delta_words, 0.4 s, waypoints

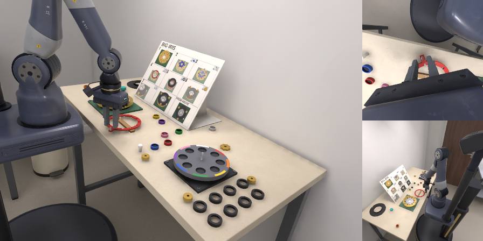R -208 428 830, -1 100 0, -93 0 37, 25. Base. Camera 468, 4 43 90, 100 -9 0

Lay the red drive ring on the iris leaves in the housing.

R left 1 down 18 B500500500
